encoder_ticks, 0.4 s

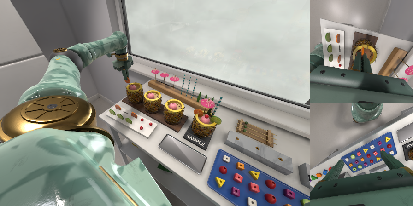R joints 108 45 -94 124 -114 108 -136, 375 -165 251, 0 1 -100, 0 100 1, 110. L joints 79 84 -73 62 124 -108 -62, 373 684 187, 2 -1 -100, 96 28 1, 4. Torso joints 367. Base. Head 52 42. Camera 108 66 570, 46 58 -68, 78 -62 0
3279,2565,982,3464,748,3277,502,110,2951,3006,1213,2751,3460,818,1342,4,367,0,0,2048,2636,2531

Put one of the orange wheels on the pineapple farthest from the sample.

3279,2564,982,3463,748,3277,502,110,2941,2960,1214,2669,3432,842,1289,0,367,0,0,2048,2634,2531
